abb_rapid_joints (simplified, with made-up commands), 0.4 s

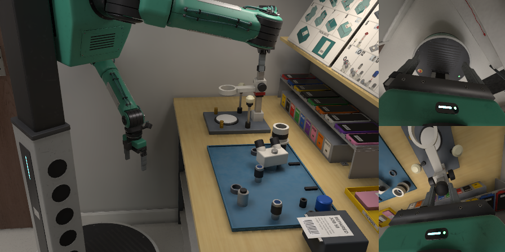R joints 74 33 -78 72 76 -88 -94, 717 -238 1057, 2 0 -100, 74 67 2, 33. L joints 38 18 -115 88 32 -60 99, 269 46 652, 0 0 -100, 0 -100 0, 110. Torso joints 811. Base. Camera -518 -1132 1494, 62 66 -43, 73 -68 2
T_ROB_R: MoveAbsJ [74.3,32.9,-78.3,72.2,75.9,-87.7,-94.0], v10, fine, tool0;
T_ROB_R: g_MoveTo 32.7;
T_ROB_L: MoveAbsJ [38.4,17.8,-114.8,87.8,32.4,-59.7,99.1], v10, fine, tool0;
T_ROB_L: g_MoveTo 110.0;
Set_torso [811.2];
Set_base [0.0,0.0,0.0];

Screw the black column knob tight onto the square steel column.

T_ROB_R: MoveAbsJ [72.7,32.5,-75.5,72.1,73.7,-89.2,-38.8], v30, fine, tool0;
T_ROB_R: g_MoveTo 29.3;
T_ROB_L: MoveAbsJ [38.3,17.7,-114.9,87.6,32.4,-59.5,99.1], v10, fine, tool0;
Set_torso [812.3];
